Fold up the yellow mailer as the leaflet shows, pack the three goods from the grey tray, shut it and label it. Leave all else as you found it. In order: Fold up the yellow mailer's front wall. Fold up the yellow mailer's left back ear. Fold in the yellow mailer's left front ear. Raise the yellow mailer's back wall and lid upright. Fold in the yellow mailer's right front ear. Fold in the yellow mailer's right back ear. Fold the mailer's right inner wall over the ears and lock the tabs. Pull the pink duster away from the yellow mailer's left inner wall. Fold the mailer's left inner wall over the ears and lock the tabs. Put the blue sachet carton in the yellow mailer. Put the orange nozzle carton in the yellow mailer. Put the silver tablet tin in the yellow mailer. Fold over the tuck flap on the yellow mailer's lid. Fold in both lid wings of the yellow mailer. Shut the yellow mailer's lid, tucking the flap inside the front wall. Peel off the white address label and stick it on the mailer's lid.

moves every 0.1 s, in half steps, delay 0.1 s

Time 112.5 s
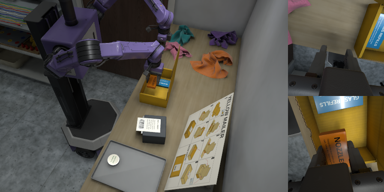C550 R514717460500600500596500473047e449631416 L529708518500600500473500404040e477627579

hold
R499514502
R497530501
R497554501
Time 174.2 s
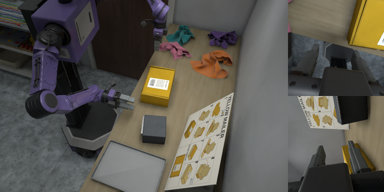C550 R490716420597509477491600502050e408659374 L522695513500600500476500403070e492640591

hold
hold
hold
hold
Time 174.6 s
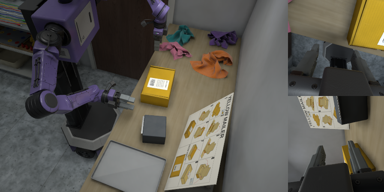C550 R490716420597509477491600502050e408659374 L522695513500600500476500403070e492640591

done
